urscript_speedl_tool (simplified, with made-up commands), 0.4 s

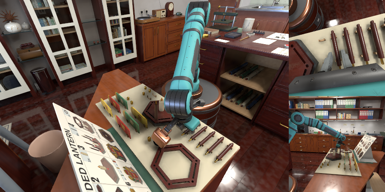R 177 518 448, 34 91 26, 60 0 -80, 28. Base. Camera 546, -3 58 81, 100 5 0

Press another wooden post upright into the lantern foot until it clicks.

speedl(in_tool([-0.001, 0.000, 0.001, 0.00, 0.00, 0.00]), a=5)
rq_move(255)
set_base([0.000, 0.000, 0.000])
